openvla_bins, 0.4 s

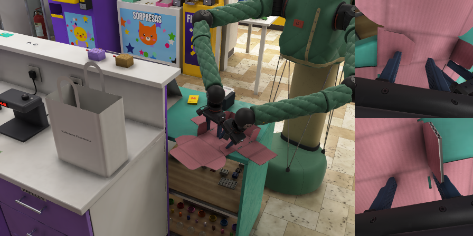R 180 66 1754, 0 85 53, -62 -41 67, 67. L 223 111 1645, -30 53 79, -53 -78 32, 46. Base. Camera 996, 0 -85 -53

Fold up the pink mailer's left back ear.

128 127 127 128 128 128 157 145 125 99 86 144 102 107 128 128 128
